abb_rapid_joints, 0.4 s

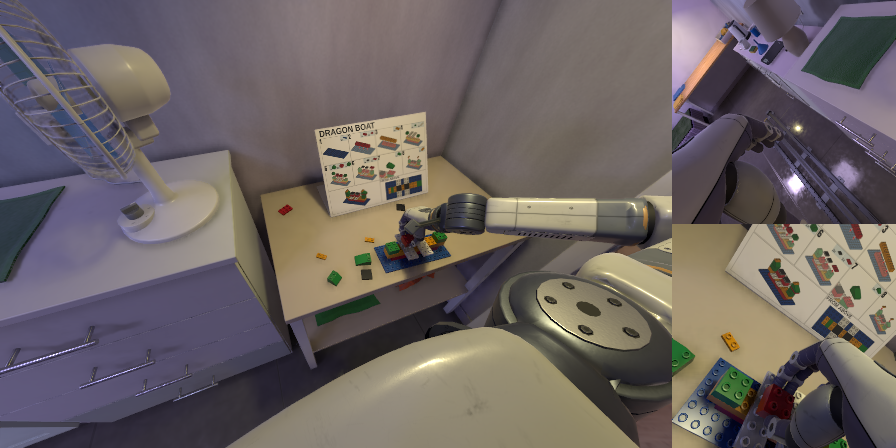R joints 74 104 -102 135 37 -47 67, 369 -424 86, 0 0 -100, 97 -23 0, 26, tips 15 25 124, 24 66 125, 7 67 125, -10 42 56, -22 41 51. L joints -4 143 56 115 124 -115 112, 323 242 522, -5 4 -100, -45 -89 -2, 96, tips 15 12 123, 21 -106 124, 4 -106 125, -13 -107 122, -28 -104 102. Torso joints 630. Base. Head -29 48. Camera 119 -39 600, 58 -33 -74, -49 -87 0
T_ROB_R: MoveAbsJ [74.2,104.5,-101.5,134.6,36.8,-47.0,66.7], vmax, fine, tool0;
T_ROB_R: g_MoveTo 26.0;
T_ROB_R: Set_thumb [15.4,25.5,124.1];
T_ROB_R: Set_index [23.9,66.4,125.2];
T_ROB_R: Set_middle [6.8,66.5,125.0];
T_ROB_R: Set_ring [-10.3,42.2,56.3];
T_ROB_R: Set_little [-21.8,41.3,51.4];
T_ROB_L: MoveAbsJ [-3.9,143.3,55.9,114.7,123.6,-115.4,111.7], vmax, fine, tool0;
T_ROB_L: g_MoveTo 96.0;
T_ROB_L: Set_thumb [15.0,12.0,123.1];
T_ROB_L: Set_index [21.1,-105.7,124.2];
T_ROB_L: Set_middle [4.0,-106.2,125.3];
T_ROB_L: Set_ring [-12.6,-106.9,121.5];
T_ROB_L: Set_little [-28.2,-104.4,102.2];
Set_torso [630.3];
Set_base [0.0,0.0,0.0];
Set_head [-29.3,48.1];

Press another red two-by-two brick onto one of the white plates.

T_ROB_R: MoveAbsJ [74.0,103.7,-102.6,134.4,34.7,-47.3,68.9], vmax, fine, tool0;
T_ROB_R: g_MoveTo 11.0;
T_ROB_R: Set_thumb [18.0,50.5,116.1];
T_ROB_R: Set_index [22.5,53.8,121.0];
T_ROB_R: Set_middle [5.7,54.3,120.1];
T_ROB_R: Set_ring [-10.5,42.4,56.2];
T_ROB_R: Set_little [-21.1,40.5,52.0];
Set_head [-29.2,48.1];
